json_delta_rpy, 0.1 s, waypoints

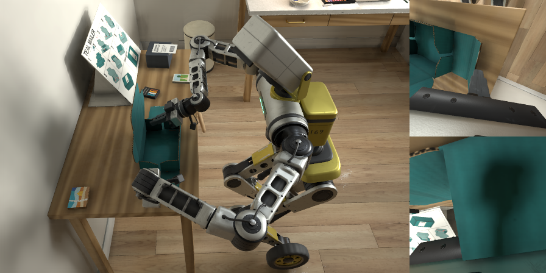R 506 -94 51, 88 -2 -47, 2 100 0, 2. L 482 243 62, -1 -44 -90, 2 90 -44, 0. Base. Camera 357 860 985, -4 -68 -73, -100 6 0

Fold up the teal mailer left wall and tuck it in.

{"right": {"position": {"x": 0.2, "y": 0.9, "z": -9.7}, "rotation": {"roll": -0.6, "pitch": 0.8, "yaw": 0.1}, "grip": 0.00}, "left": {"position": {"x": 0.1, "y": -29.8, "z": -2.3}, "rotation": {"roll": -3.6, "pitch": 0.2, "yaw": 0.0}, "grip": 0.01}, "base": {"forward": -0.1, "left": -0.1, "turn_left": 0.0}}
